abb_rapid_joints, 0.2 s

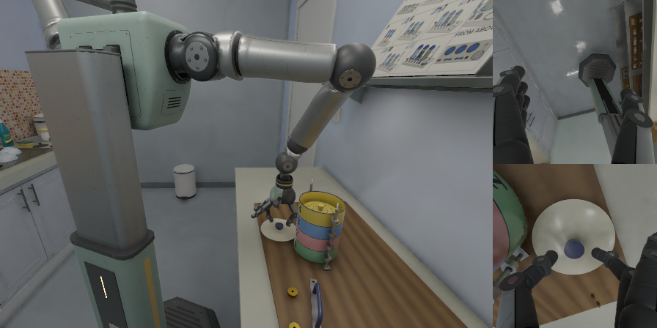R joints 3 91 -61 120 -35 -23 17, 220 -434 876, 0 3 -100, 0 100 3, 47, tips 0 -33 145, 23 98 133, 0 31 147, -23 101 130. L joints -8 140 22 113 -73 48 -136, 429 361 1371, 0 0 -100, 0 -100 0, 126, tips 0 76 145, 23 -74 147, 0 -74 147, -23 -74 147. Torso joints 906. Base. Camera -500 -547 1367, 88 31 -35, 34 -94 2
T_ROB_R: MoveAbsJ [3.2,90.7,-60.6,120.2,-35.4,-22.9,16.9], vmax, fine, tool0;
T_ROB_R: g_MoveTo 46.7;
T_ROB_R: Set_thumb [0.0,-33.3,144.7];
T_ROB_R: Set_index [23.0,98.0,133.2];
T_ROB_R: Set_middle [0.0,31.1,146.8];
T_ROB_R: Set_ring [-23.0,101.4,130.3];
T_ROB_L: MoveAbsJ [-8.3,139.9,22.4,112.7,-73.5,47.9,-135.8], vmax, fine, tool0;
T_ROB_L: g_MoveTo 126.1;
T_ROB_L: Set_thumb [0.0,75.7,144.9];
T_ROB_L: Set_index [23.0,-74.1,146.5];
T_ROB_L: Set_middle [0.0,-74.1,146.5];
T_ROB_L: Set_ring [-23.0,-74.1,146.5];
Set_torso [905.9];
Set_base [0.0,0.0,0.0];

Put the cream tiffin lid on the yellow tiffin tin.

T_ROB_R: MoveAbsJ [2.6,87.9,-61.0,117.4,-34.5,-23.7,15.1], vmax, fine, tool0;
T_ROB_R: g_MoveTo 47.2;
T_ROB_R: Set_thumb [0.0,-32.9,144.7];
T_ROB_R: Set_index [23.0,103.0,128.4];
T_ROB_R: Set_middle [0.0,31.4,146.9];
T_ROB_R: Set_ring [-23.0,103.4,129.1];
